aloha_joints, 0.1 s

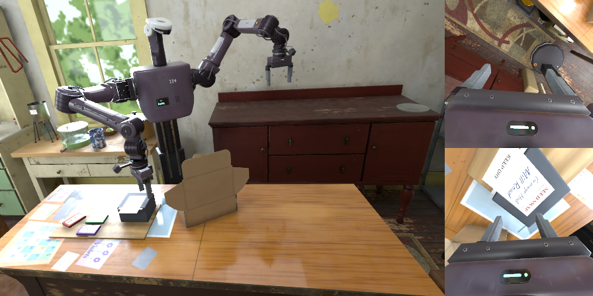R joints 103 43 -120 99 -68 6 37, 485 -242 118, 0 0 -100, -95 -30 0, 66. L joints 2 143 -9 92 -83 54 89, 367 488 453, 0 0 -100, 0 -100 0, 110. Torso joints 865. Base. Camera 1502 -284 743, -84 33 -42, 40 92 -7
[0.043, 2.498, -0.154, 1.599, -1.450, 0.934, 1.561, 1.00, 1.803, 0.755, -2.093, 1.735, -1.194, 0.100, 0.653, 0.60, 0.865, 0.000, 0.000, 0.000]

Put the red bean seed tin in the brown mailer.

[0.042, 2.499, -0.155, 1.597, -1.450, 0.934, 1.560, 1.00, 1.846, 0.910, -2.140, 1.793, -1.203, 0.071, 0.496, 0.60, 0.865, 0.000, 0.000, 0.000]
